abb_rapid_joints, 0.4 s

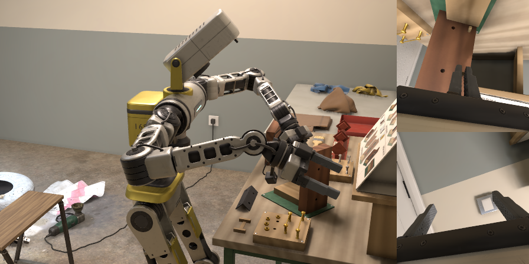R joints 64 87 -49 98 72 -38 26, 553 -495 1177, 93 -3 -37, 8 99 11, 110. L joints 93 52 -105 118 53 -35 -136, 500 89 989, 57 -51 -64, 67 74 0, 6. Torso joints 426. Base. Camera 477 -1584 1667, -21 92 -33, 97 22 0
T_ROB_R: MoveAbsJ [64.0,87.2,-49.1,98.0,71.9,-38.4,26.3], vmax, fine, tool0;
T_ROB_R: g_MoveTo 110.0;
T_ROB_L: MoveAbsJ [92.7,51.8,-104.7,117.5,53.1,-35.3,-136.3], vmax, fine, tool0;
T_ROB_L: g_MoveTo 6.3;
Set_torso [426.2];
Set_base [0.0,0.0,0.0];

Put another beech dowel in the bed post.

T_ROB_L: MoveAbsJ [92.6,51.3,-104.4,117.3,52.8,-35.7,-135.7], vmax, fine, tool0;
T_ROB_L: g_MoveTo 0.0;
